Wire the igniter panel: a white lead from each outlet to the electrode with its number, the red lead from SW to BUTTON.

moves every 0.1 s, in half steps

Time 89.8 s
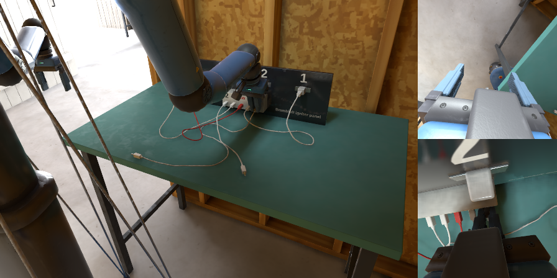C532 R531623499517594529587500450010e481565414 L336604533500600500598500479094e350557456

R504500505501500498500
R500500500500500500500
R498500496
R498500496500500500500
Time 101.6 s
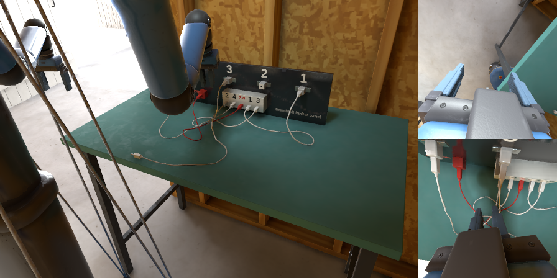C532 R488599504507596527597500476021e469567411 L337605534500600500598500479094e350557456

R409522420503446499500
R411526421502444501500
R411530421502444501500
R411532421503444502500
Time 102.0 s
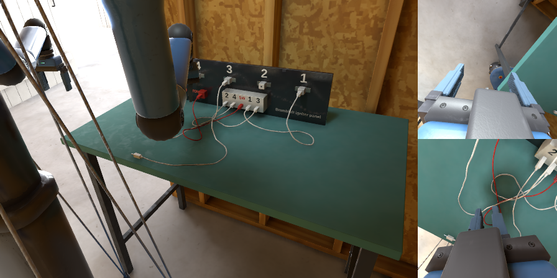C532 R466604484494596529597500523021e465571391 L337605534500600500598500479094e350557456

R411532421503444502500
R411534421503446502500
R412536423501446503500
R415538422501446503500
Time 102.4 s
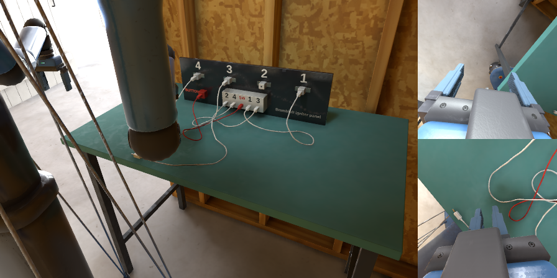C532 R449611469483595526582499557021e465570374 L337605534500600500598500479094e350557456

R417540426502448504500
R429540436502456504500
R445538449501466503500
R464534467499478502500
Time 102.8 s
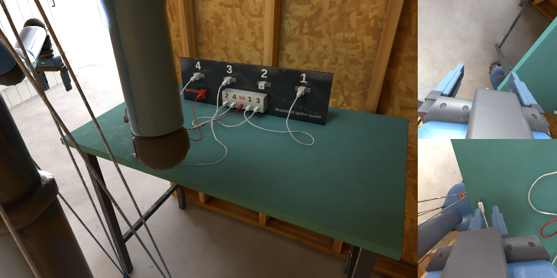C532 R433619454473594519557500582021e470569365 L337605534500600500598500479094e350557456

R481526482499488502500
R493514493
R498504499
R500500500500500500500
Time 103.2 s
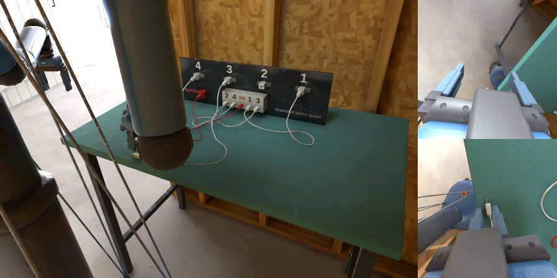C532 R429624450470594517550500587021e471568364 L337605534500600500598500479094e350557456

hold
R500502500
R503512499
R504524501
R504530498
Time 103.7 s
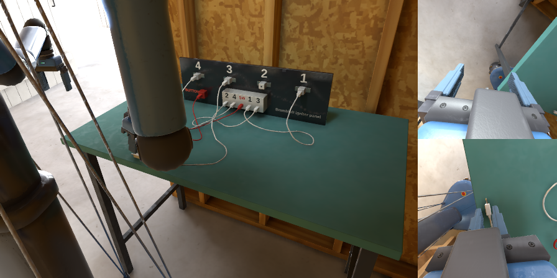C532 R429626450471594517550500587021e471568364 L337605534500600500598500479094e350557456

R503532499
R503524499
R500514500
R500508500
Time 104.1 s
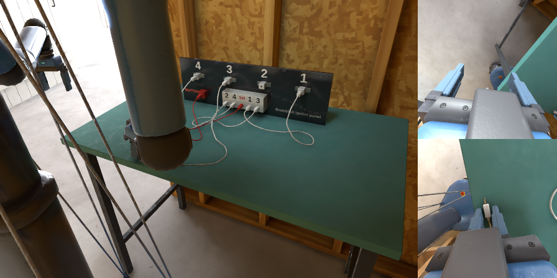C532 R430632450470594517550500587021e471569364 L337605534500600500598500479094e350557456

R500502500
hold
hold
R500500500500498500478
hold
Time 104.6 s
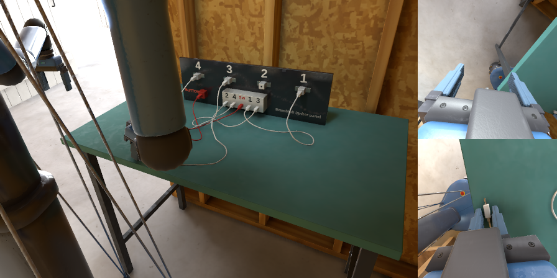C532 R430633450470594517549500587021e471569364 L337605534500600500598500479094e350557456

hold
hold
hold
hold
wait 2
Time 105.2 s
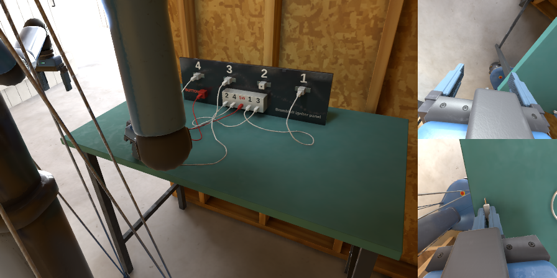C532 R430633450470594516549500587010e471569365 L337605534500600500598500479094e350557456

R506482502500504500500
R517466507500510500500
R546454518500522500500
R576448531500534500500
